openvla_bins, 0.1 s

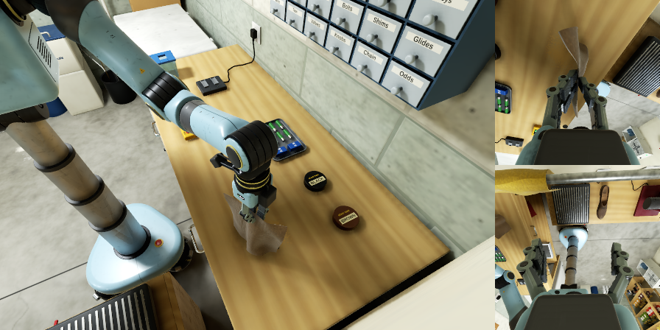R -484 127 110, 3 64 76, -90 35 -26, 104. L 14 118 586, 3 64 76, -67 58 -46, 3. Camera 1568, -3 -64 -76

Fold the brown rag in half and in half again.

128 128 128 128 128 128 255 126 132 125 128 119 117 0
